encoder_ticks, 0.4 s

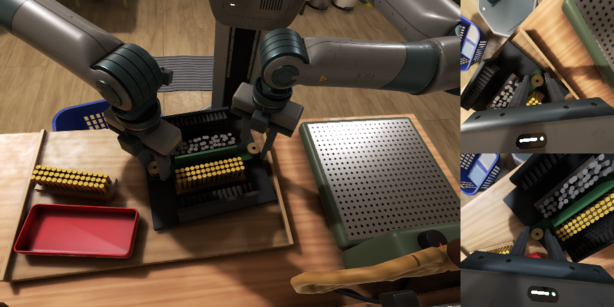R joints 101 40 -102 102 -83 84 89, 612 -213 68, 0 0 -100, 47 88 0, 41. L joints 93 18 -91 105 93 -90 -116, 540 6 68, -1 0 -100, 39 92 0, 41. Torso joints 700. Base. Camera 886 -91 590, -53 7 -85, -3 99 10
3195,2499,889,3205,1102,3000,3063,41,3110,2253,1018,3244,3109,1027,729,41,700,0,0,2048

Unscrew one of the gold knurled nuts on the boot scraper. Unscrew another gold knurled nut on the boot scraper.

3206,2498,873,3208,1107,2989,3532,41,3100,2253,1033,3246,3100,1014,280,41,700,0,0,2048
